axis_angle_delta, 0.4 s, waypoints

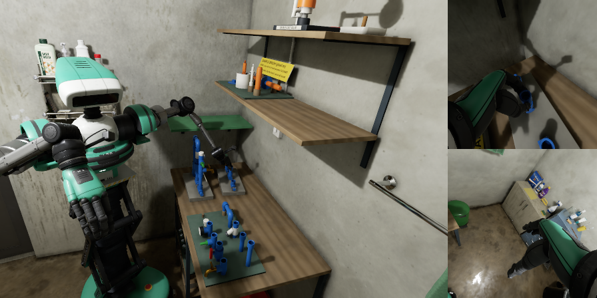R 535 -205 501, 0 0 -100, 100 0 0, 96, tips 15 -12 123, 21 106 124, 4 106 125, -13 107 122, -28 104 102. L 136 765 124, 28 36 -89, 76 -65 -3, 22, tips 15 -27 125, 23 -64 126, 6 -62 126, -10 -43 56, -22 -42 51. Base. Camera 1085 -368 939, -61 68 -42, 72 69 7

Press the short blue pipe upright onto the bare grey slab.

right position: 0.0 0.0 0.0
left position: 0.0 0.0 -0.2; rotation: -0.43 -0.90 0.06 0.1; gripper: 2.5; thumb: 0.0 0.2 0.0; index: 0.0 -0.2 0.0; middle: 0.0 -0.1 0.0; ring: 0.0 0.0 0.0; little: 0.1 0.0 0.0
base: 0.0 0.0 0.0
